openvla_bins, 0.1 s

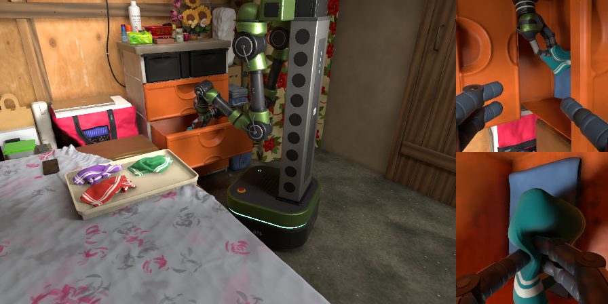R -225 -143 2088, -65 75 10, 55 38 74, 1, tips 0 -10 143, 12 7 147, -12 10 146. L -169 -226 1763, -27 7 96, 14 99 -3, 60, tips 0 39 146, 12 -38 146, -12 -38 147. Base. Camera 1192, 0 -91 -41

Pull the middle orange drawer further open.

128 129 129 128 128 128 0 128 128 128 128 128 128 128 128 128 128 128 128 128 128 128 123 128 128 128 128 128 128 128 128 128 128 128 128
